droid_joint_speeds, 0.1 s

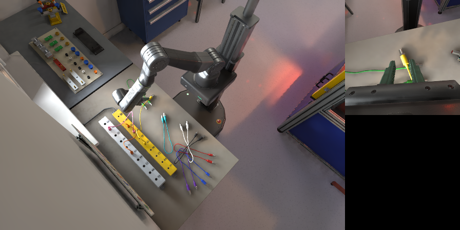R joints 17 63 78 -5 82 -5, 420 -194 58, -68 11 -73, 16 99 0, 31. Torso joints 507. Base. Camera 808 355 1302, -31 -25 -92, -70 71 5

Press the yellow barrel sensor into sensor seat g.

[-0.20, -0.13, 0.38, -0.31, -0.42, -0.24, 0.72, 0.000, 0.000, 0.000, 0.00]
